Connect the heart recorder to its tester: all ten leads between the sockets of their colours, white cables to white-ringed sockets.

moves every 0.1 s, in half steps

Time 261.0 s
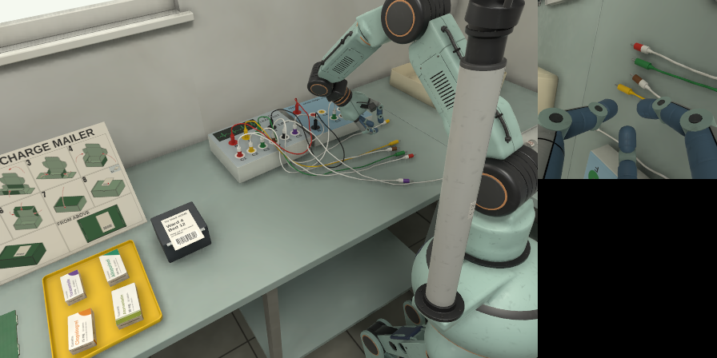C541 R577671505570571511430571490023t500481646i517510646m483510646e573568447

hold
R500500500
R502504500
R516522501498498500500t500505498i494497497m506497497
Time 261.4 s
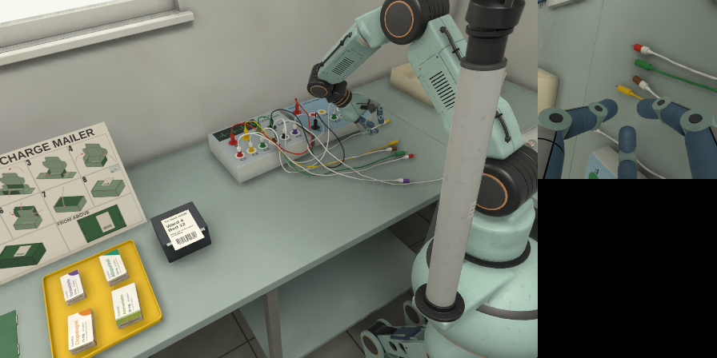C541 R577671504570571511430571491023t500481646i517510646m483510646e573568448

R532542501498496500500t500502500i498499500m502499500
R540552502498496500500t500506498i493496497m507496497
R538552503500496502500t500511495i486492493m514492493
R538552501500496502500t500502499i498499499m502499499
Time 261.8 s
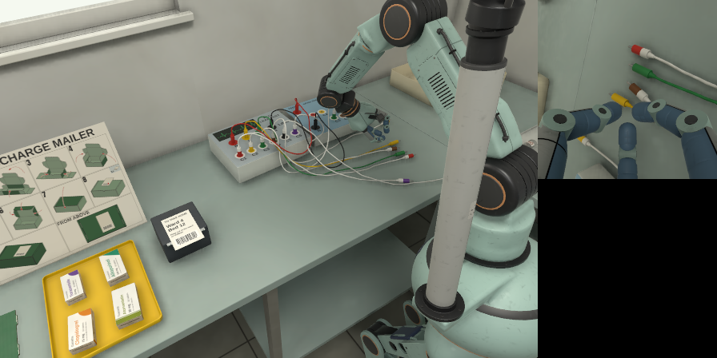C541 R585682505569571512430570488007t500487644i510505643m490506643e574571452

R538552501498496500500t500495502i506503503m495503503
R530546501
R522538502500498500500
R512528501
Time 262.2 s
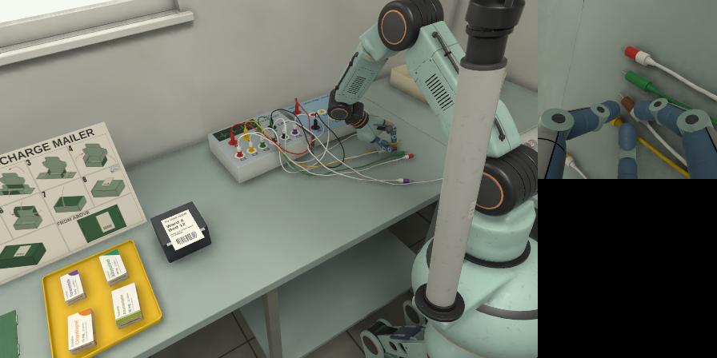C541 R591692506569571513430570486017t500483646i515508646m486508646e574575456

R506522499t500500501
R502518500
R500514500
R502512500i500502501m499502501
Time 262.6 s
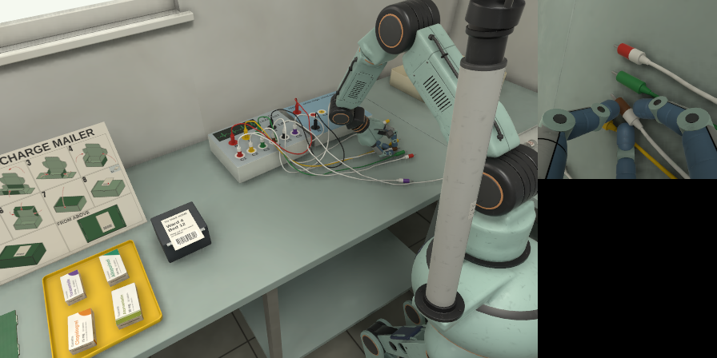C541 R592695506569571513430570486017t500483647i515506646m486506645e574578458

Rm498504502
Ri500505502m498506502
Ri501507503m498507503
Rm497508503
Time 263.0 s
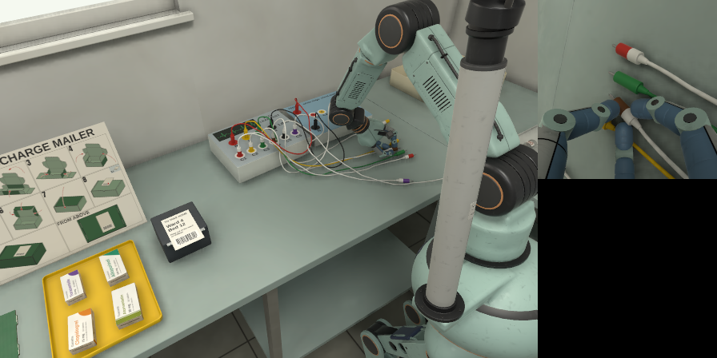C541 R592696505569571513430570486015t500483647i514504645m486504645e574578458

Ri502509503m497509503
Ri502510503m497510504
Ri488497498m512497498
Ri482494490m518494491
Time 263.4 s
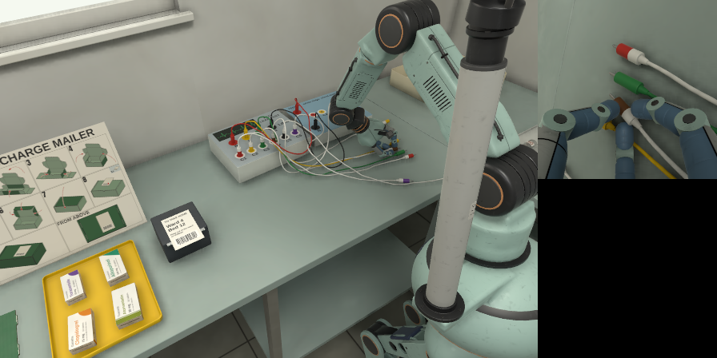C541 R592695505569571513430570486014t500483647i513504646m487504646e574578458

Ri483494490
Ri485498492m515499492
Ri485500493m514501493
Ri485501494m514502494
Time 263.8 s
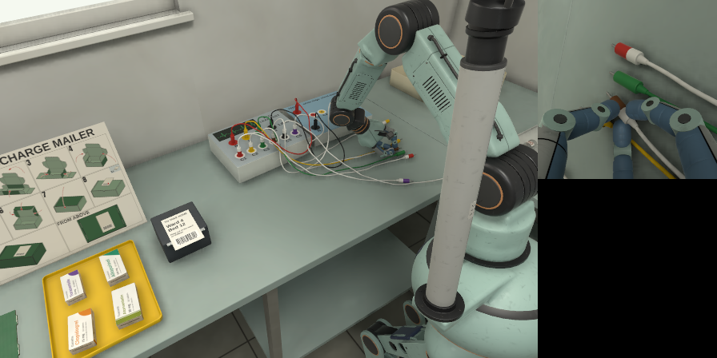C541 R592696506569571513430570486010t500483647i511501644m489500644e574578458

hold
hold
hold
hold
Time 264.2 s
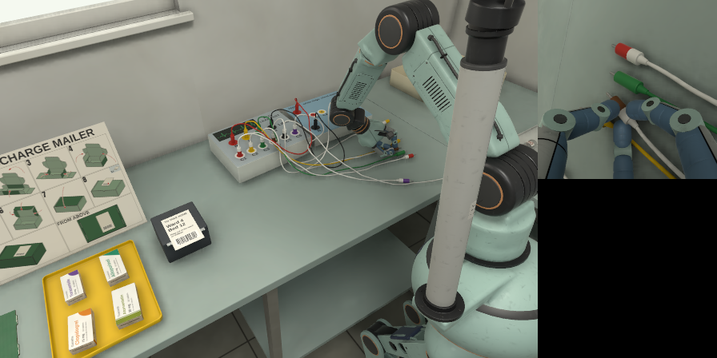C541 R592696506569571513430570486010t500483647i511501644m489501644e574578458

R498496500
R496488498
R498482498
R498478498
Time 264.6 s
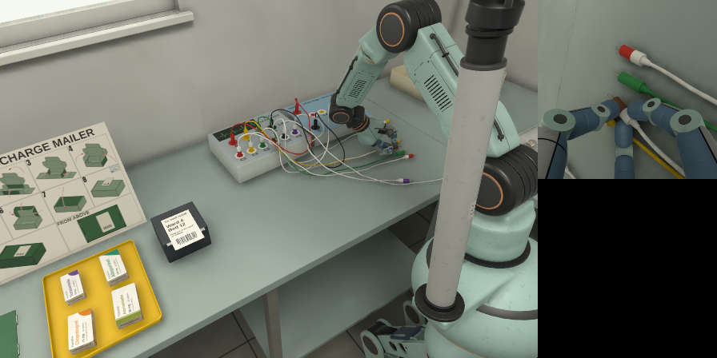C541 R592693505569571513430570486011t500483647i511502645m488502645e574577457

R500472500
R500472500
R500482500
R500494500
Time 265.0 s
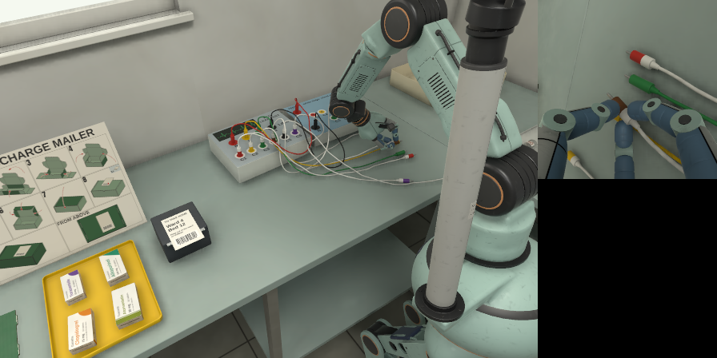C541 R592689505569571513430570486011t500483647i511503645m488502645e575573455

hold
hold
R495480508495498514500
R489460517491498531500
R486444523488498543500
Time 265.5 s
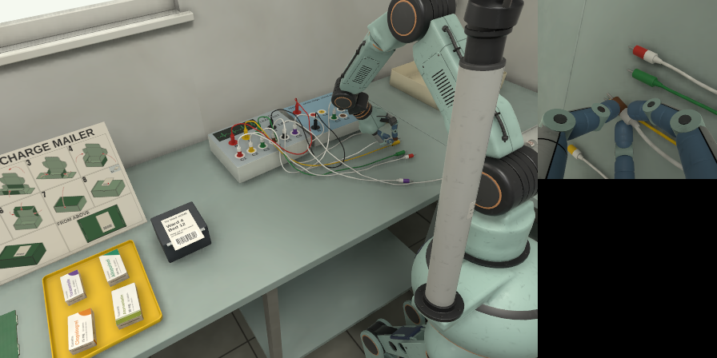C541 R590685507561579511423562483011t500483647i511503645m488502645e579568452

R481440530486498549500
R477440536487496553500
R477442538485496556500
R476446542485496556500
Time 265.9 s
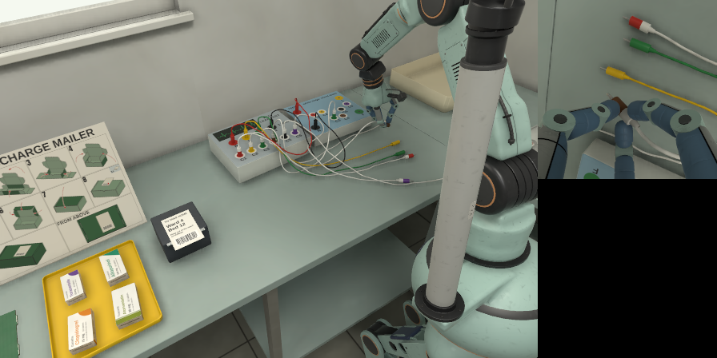C541 R585674513531595504408531477011t500483647i511503645m489502645e591559447

R472454545485496556500
R468464549485496556500
R466472551485496556500
R463484555485496556500
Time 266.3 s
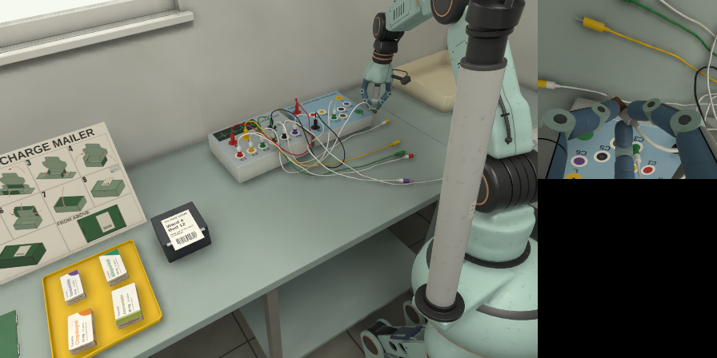C541 R578664523491599494404490473011t500483647i511503645m489502645e598562453

R459494560485496556500
R455504562485496556500
R455512562485496556500
R457526560487496553500
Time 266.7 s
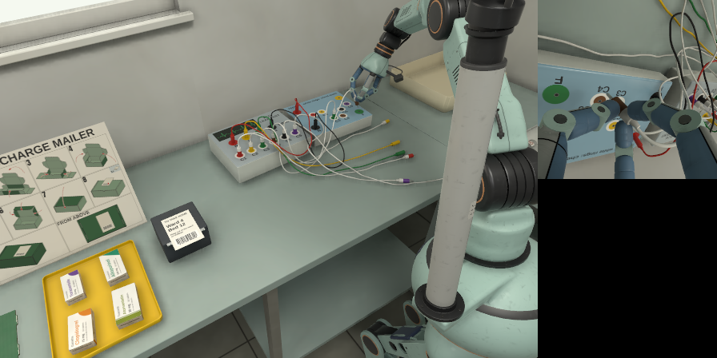C541 R567662536453587482418450473011t500483647i511503645m489502645e603578469

R463540553488498545500
R475546532491498531500
R489540511495500514500
R496524500
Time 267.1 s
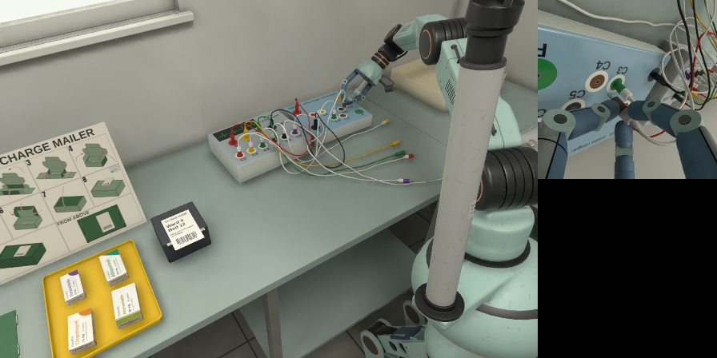C541 R560670545432569475436427476011t500483647i511503645m489502645e606597479

R500510498
hold
hold
R500510500498500500500
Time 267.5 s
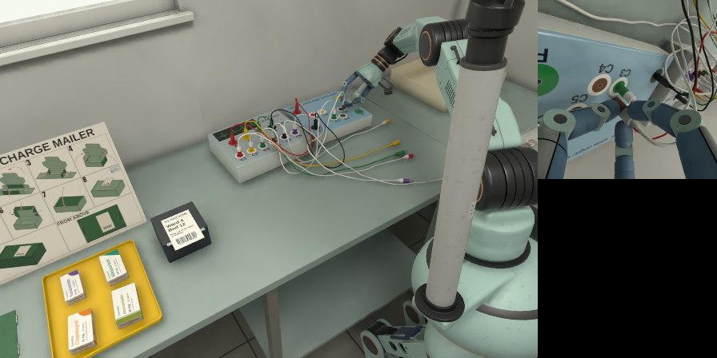C541 R560671545432568475436427477011t500483647i511503645m489502645e606597479

R498518500
R498518500498500500500
R500514500
R500512500
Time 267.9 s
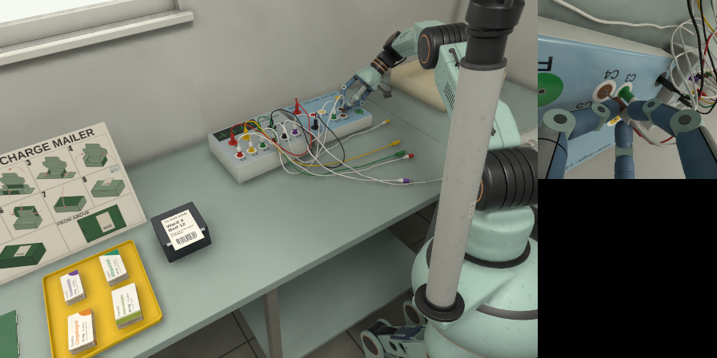C541 R560674545431568474436427478011t500483647i511503645m489502645e606600480

R500510500
R500506500
hold
hold
hold
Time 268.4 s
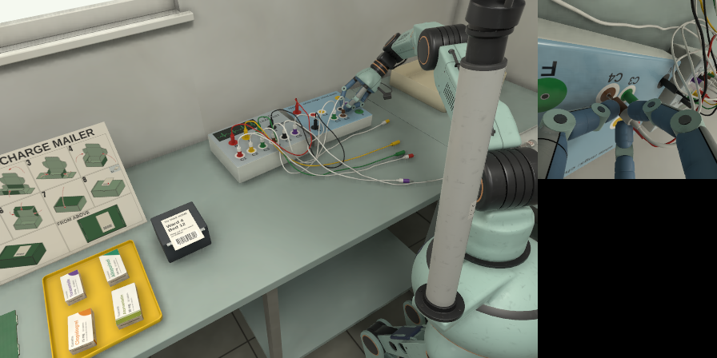C541 R560675545431568474436427478011t500483647i511503645m488503645e606600481

R500506500
R500510500
R502512502
R502514502
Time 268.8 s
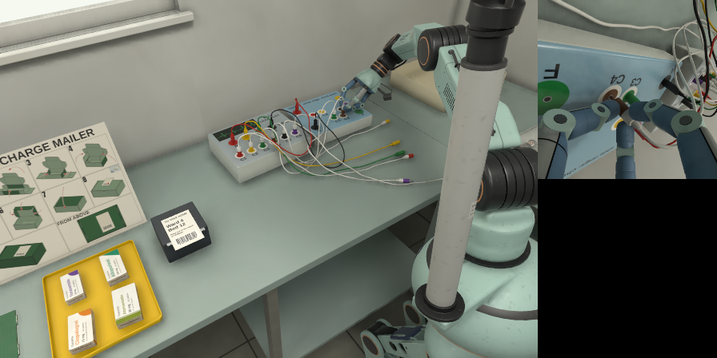C541 R560676545431568474436427477011t500483647i511504645m488504645e606601481

hold
hold
hold
R500502500i492498497m508499497
R500500500500500498500i499500500m501500500
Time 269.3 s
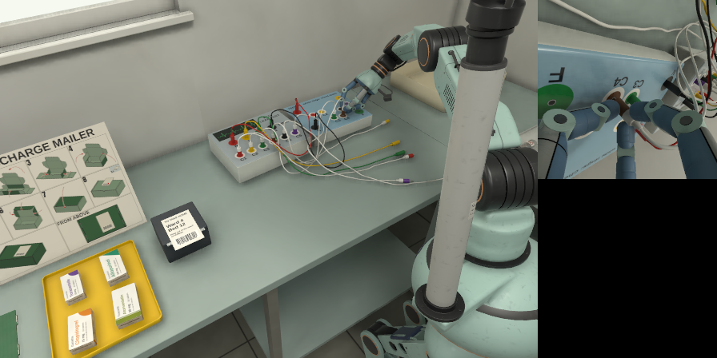C541 R560677545431568474436427478012t500483647i511505646m488505645e606602481

R496496498507500483500t500498500i502501500m498501500
R494490499513500465500t500496500i503502500m497502500
R492486497514498457500
R492484499516498456500t500498500
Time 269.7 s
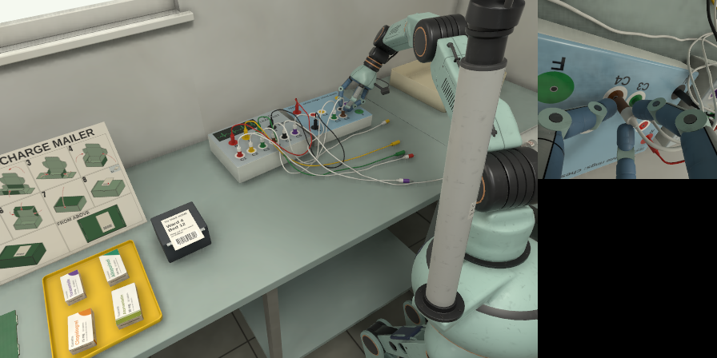C541 R560676545450585481420447471019t500479647i514507646m485507646e601593477

R494486499516500456500i503502500m498502500
R494486499516500456500i503502501
R492488497516500456500t500501500i502503501m498502501
R492488497515500461500m499502501
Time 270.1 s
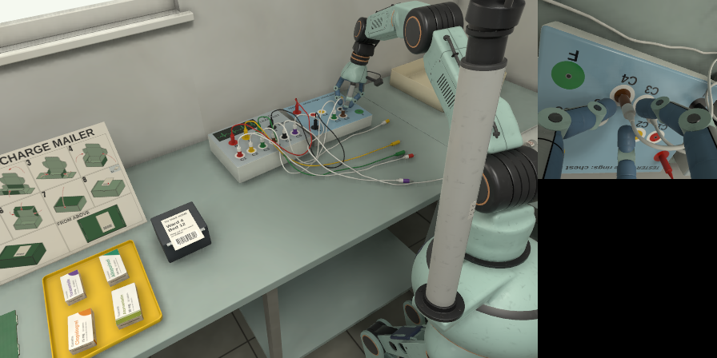C541 R559673545479598492408478467022t500480647i516509647m483508646e593584471

R496492498510500475500i501501500
Ri501501500
R502502502500500498500
hold
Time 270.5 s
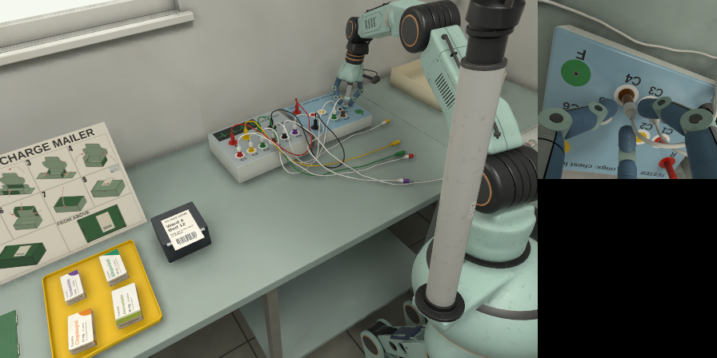C541 R559673545487599495407486466023t500480647i517510647m483509646e590583469

hold
R496498496t500506500i496497500m504498500
R494496497
R496498496t500506500i495497500m504498500
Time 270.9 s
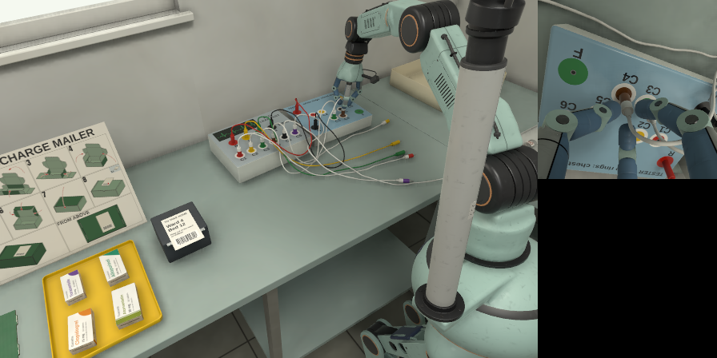C541 R558672545487599495407486466015t500485647i514508647m486508647e589583468

Rt500506500i495497500m504497500
R500500500t500506500i495497500m504498500
Rt500506500i495497500m504497500
R500506500t500506500i495497500m505498500
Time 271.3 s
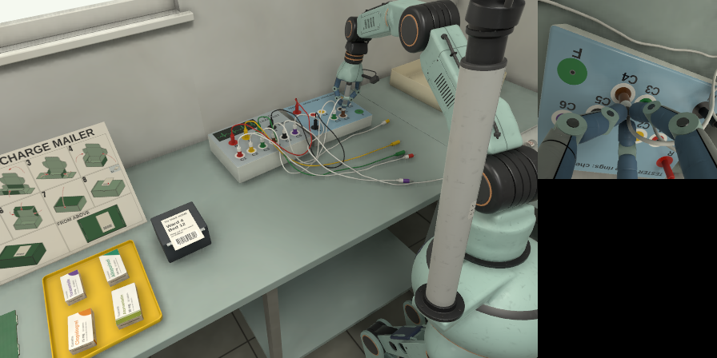C541 R558672544487599495407486466005t500491647i510505647m490506647e589582468

R500512500t500505500i495497500m505497500
R500516500t500501499i498499499m501499499
R500520500t500505497i493496496m507496496
R498524500t500508496i488493493m511493493
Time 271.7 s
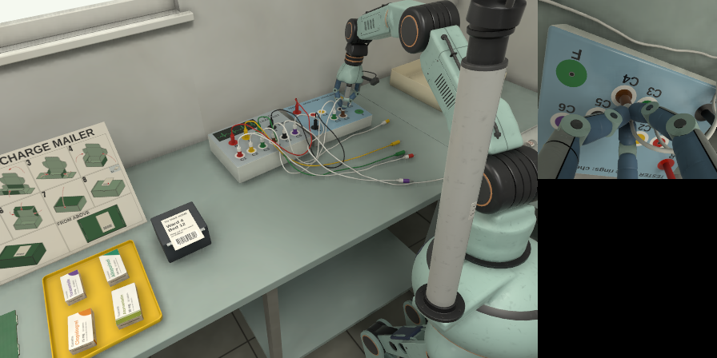C541 R558674544486599495407486466001t500495646i508505647m491506647e589583469

R498528500t500510496i485492492m514492493
R498532498i486492492
R498534500
R496530498m513493493
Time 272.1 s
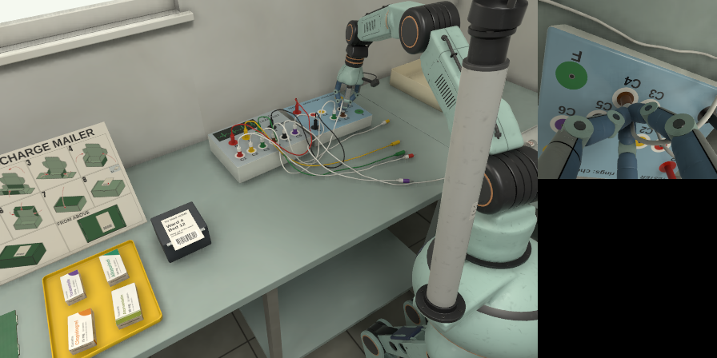C541 R559675545486599496407486466000t500497646i508504647m492505647e589583469

R496530498
R496530498498500498500
hold
R496528498
R496522498t500505497i489494494m510494495
R496512498t500504498i490495495m509495496
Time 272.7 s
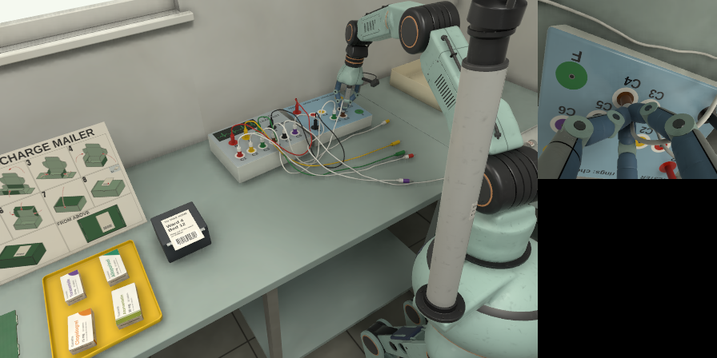C541 R559675545487599496407486467000t500497646i508504647m492504647e589583469

R496504498i491496495m508496496
R496496498t500504498i492496496
R498496498t500504498i492497496m507497496
R498496500t500504498
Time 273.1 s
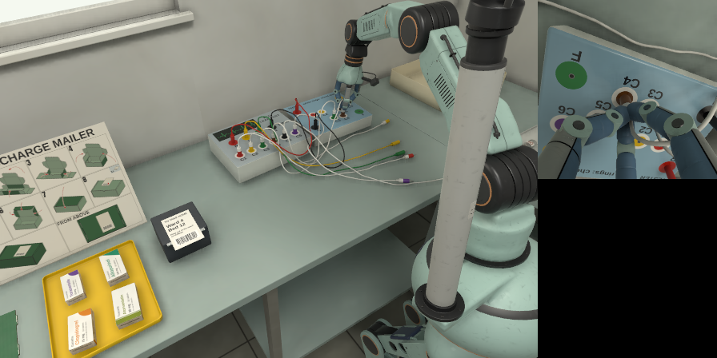C541 R559675544487599495407486467000t500495647i508503647m491503647e589583469

Rm507498497
Ri492498497
hold
Rt500504498i493498497
Rt500500499i497500497m504500497
R496494498t500492500i504504499m497503499
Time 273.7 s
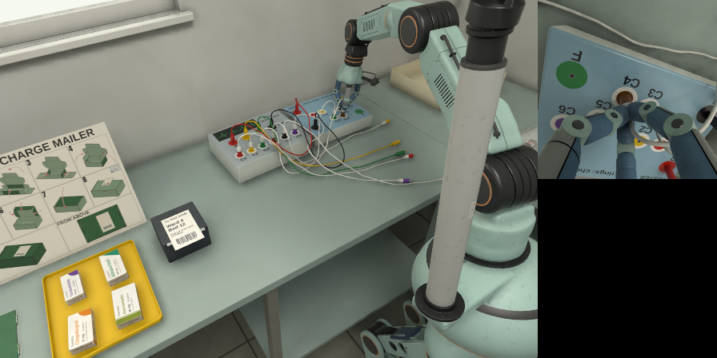C541 R559674545487599495407486467000t500495647i508503648m491504647e589583469

R498480498t500486500i508507499m493506499
R500462496502500498500t500487500i509507500m492506500
R508448481503500490500t500492500i507505500
R515440461506500479500i503502500m497502500
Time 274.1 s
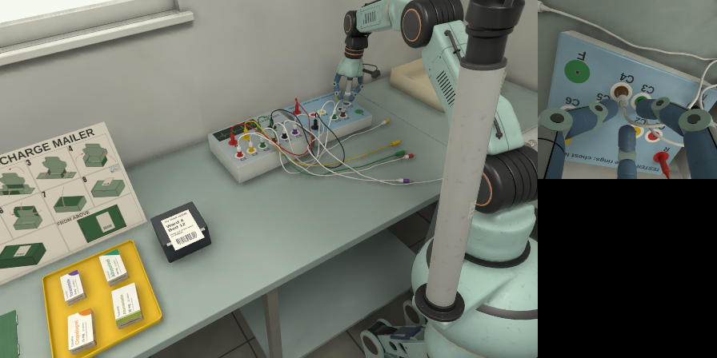C541 R560665542492600497406492466022t500481647i517509646m483509647e589578466

R526452429513500467500
R538472402516498454500
R543496390518498450500
R545516390518498448500
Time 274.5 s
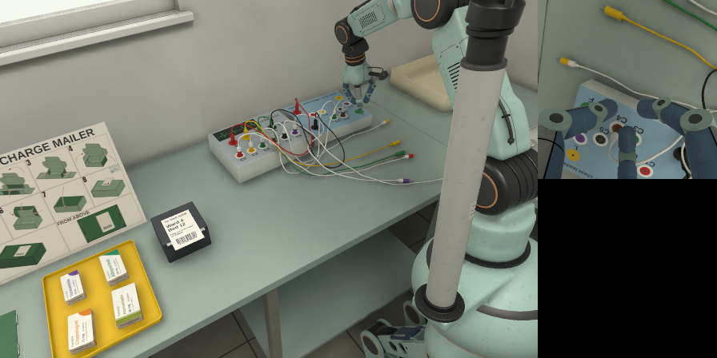C541 R569661521524597510409526467023t500480647i517510646m483510646e587561448

R543530392518498448500
R541540396516498450500
R536552406516498452500
R531558421514500459500
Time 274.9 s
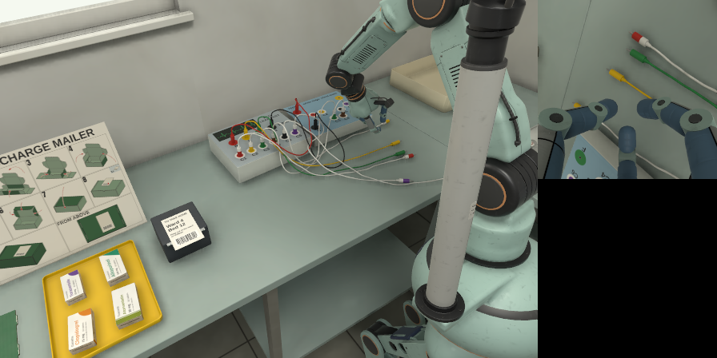C541 R578670500555580522425559472023t500480647i517510646m483510646e582557438

R523558440511500467500
R515552461506500477500
R508532479503500488500
hold
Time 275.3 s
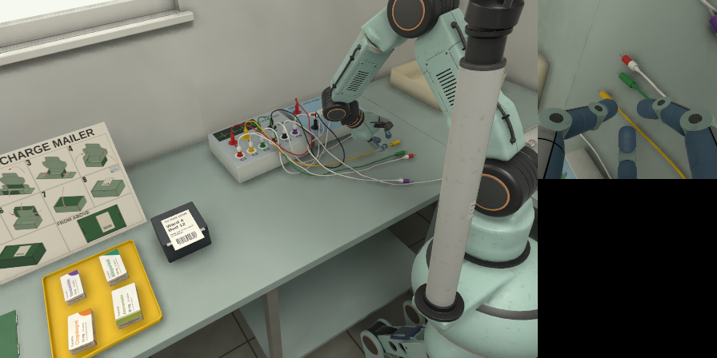C541 R582679493566571526434571475023t500480647i517510646m483510646e574562441

hold
hold
R523518508500506500500t500503499i497498499m502499499
R544536516500512500500t500507497i492495496m508496496
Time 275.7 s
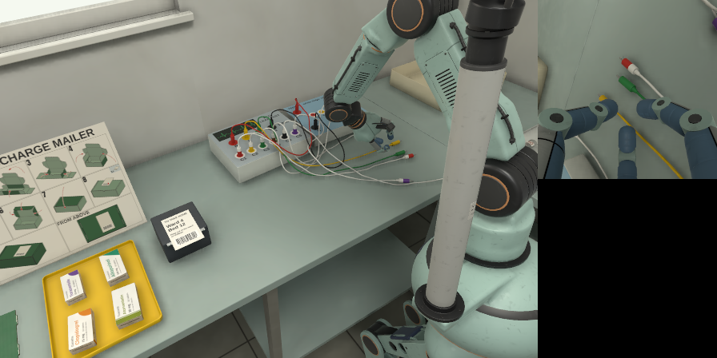C541 R585681494567571524433571477021t500482646i516509646m484509646e574563442

R552544522500514500500t500503499i497498499m503498499
R552542520500514500500t500506498i492496497m508496497
R546540516500512500500t500496501i504502502m496502502
R537538513500508500500t500497501m497502502
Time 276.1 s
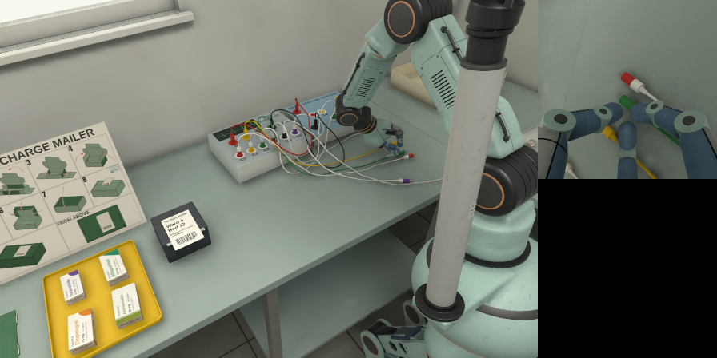C541 R596690498569571517431571483012t500485645i511507645m488507644e576569451

R521530508500504500500t500496502
R506522503
R502518502i501501501
R502516500
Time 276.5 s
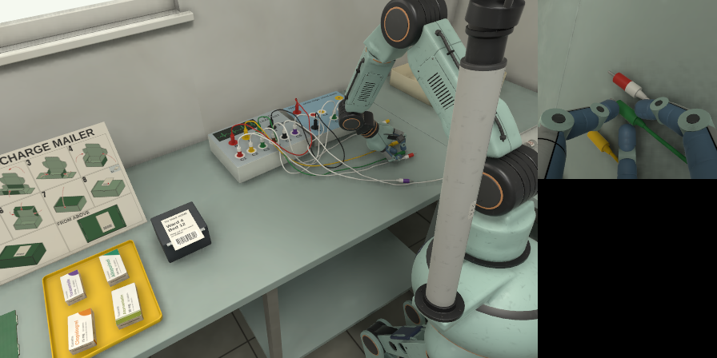C541 R597695499569570516431571484018t500482647i515507646m486507645e575573455

R502512500m499501501
R502508500
Ri501505502m499505502
Ri501506502m498506502
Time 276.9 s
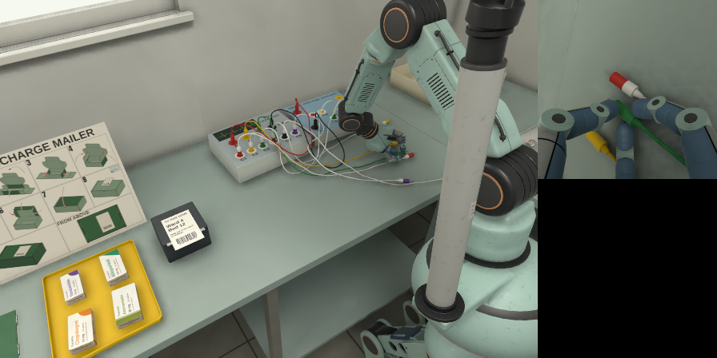C541 R597695499569571516431571484016t500482647i515505645m486505645e575574455

Ri489497499m510497499
Ri482494491m517494492
Ri484495491
Ri486498492m514498493
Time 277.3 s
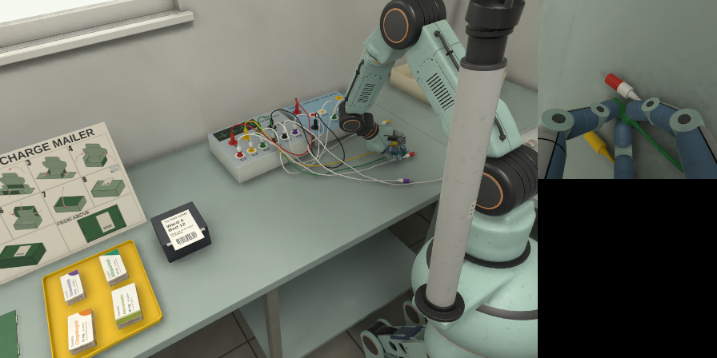C541 R598696499569571516431571484011t500482647i511501644m488501645e575574455

Ri487501494
Ri488501495m513500494
hold
hold
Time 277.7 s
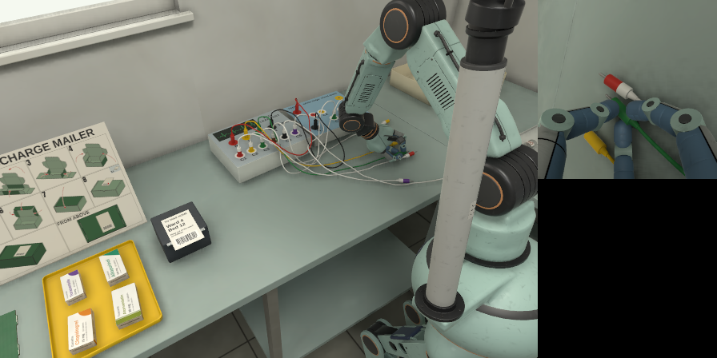C541 R598696499569571516431571484011t500482647i511501644m488502645e575574456

hold
hold
R498494500
R496488498
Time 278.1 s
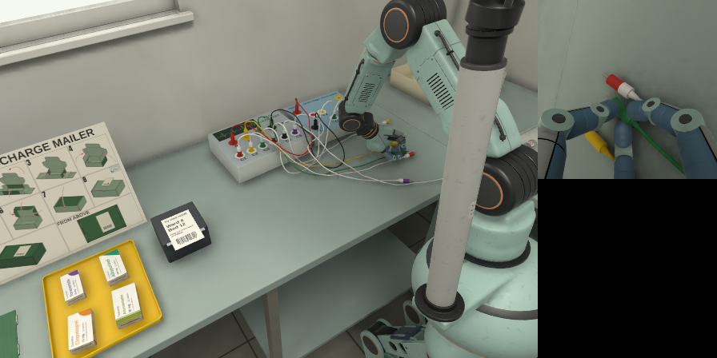C541 R597695499569571516431571484011t500482647i511502644m488502645e575574455

R496482498
R498478500
R498472500
R500470500
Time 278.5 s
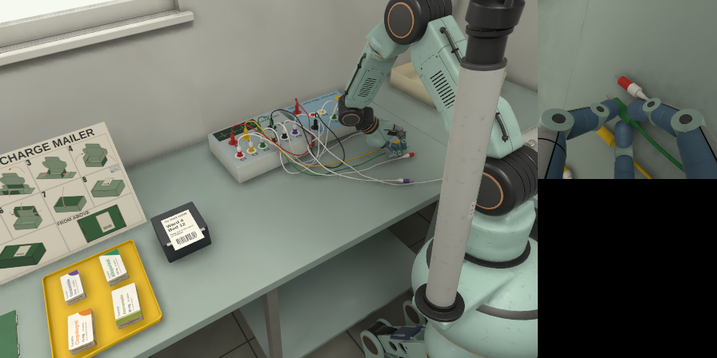C541 R597691499569571516431571484011t500482647i511502644m488502645e576571453

R500480500
hold
hold
hold
R497480512495502514500
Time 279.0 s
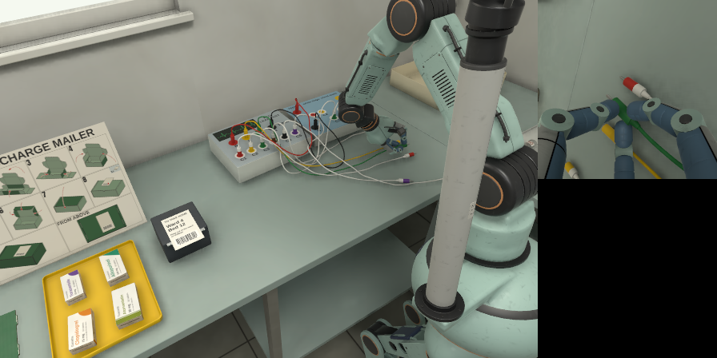C541 R597688499569571516431571484011t500482647i511502644m488502645e577569451

R494460525493502531500
R493444533490502543500
R489440539488504549500
R486438547487504553500
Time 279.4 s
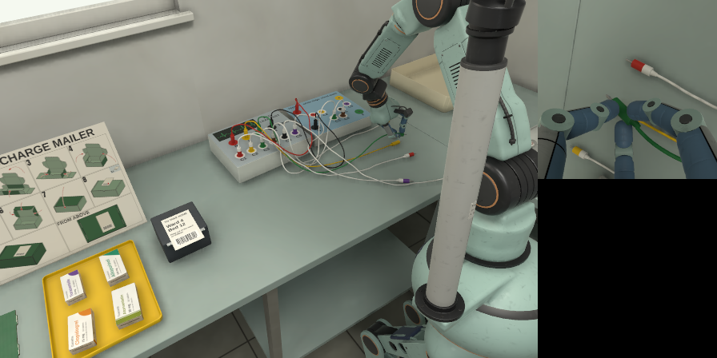C541 R595679504550586510416551481011t500482647i511502644m488502645e589559445

R486442551487502555500
R485450556487502557500
R483458558487502557500
R481466562487502555500
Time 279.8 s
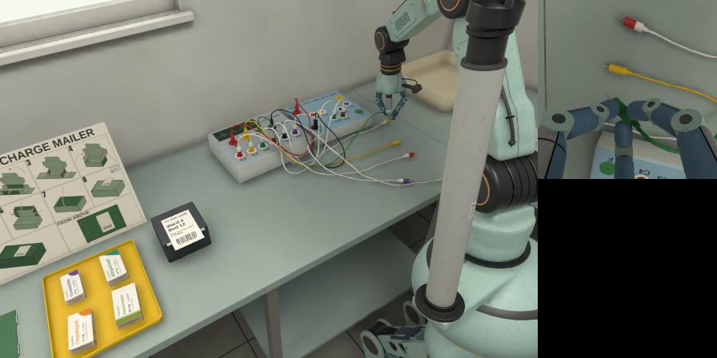C541 R589667517506600499402506480011t500482647i511502644m488502645e599557446

R478474568487502557500
R476486572487502557500
R477496576487502557500
R475504579487502555500
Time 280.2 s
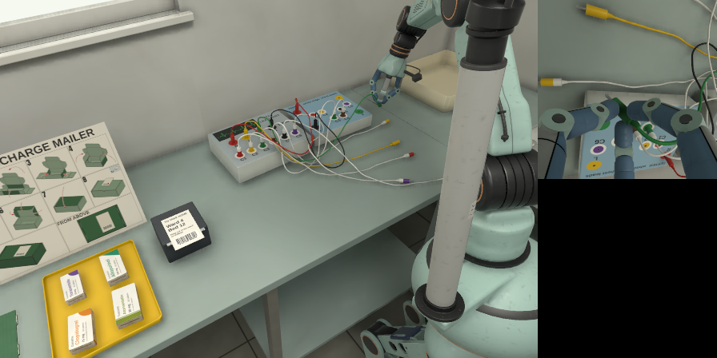C541 R583662533465593489408464483011t500482647i511502644m488502645e606568460

R475512579487502555500
R474528575489504553500
R478540564490504545500
R483544538492502529500
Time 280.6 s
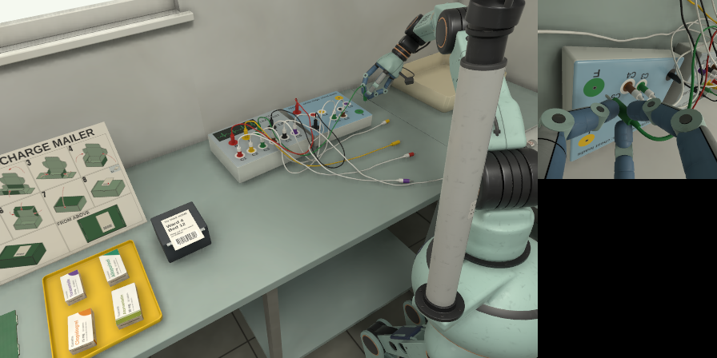C541 R577666549434573483427432489011t500482647i511502644m488502645e613592477

R491540515495500514500
R496524502499500506500
hold
R500504498
